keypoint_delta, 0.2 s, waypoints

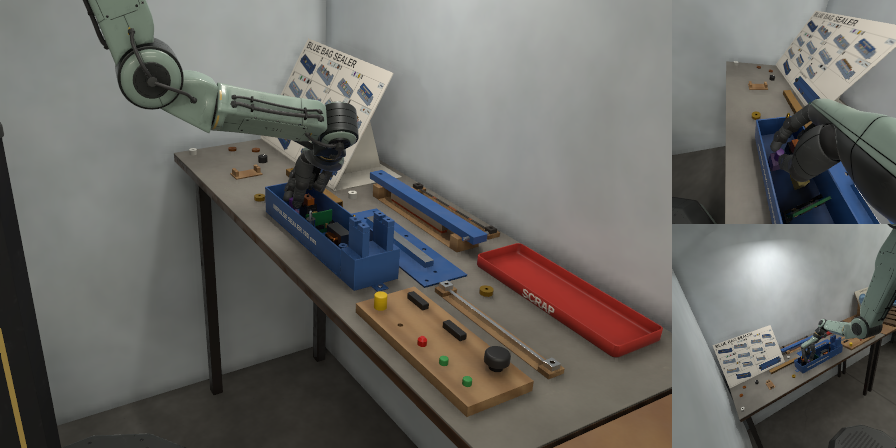R -75 616 1393, -37 93 5, 14 0 99, 0, tips 13 50 145, 36 64 148, 8 54 76, -14 51 68. Base. Camera 671, 1 43 90, 100 -2 0

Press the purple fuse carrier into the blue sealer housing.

R500499501498500496499500505t509518493i490484492m500500500r500500501 B500500500
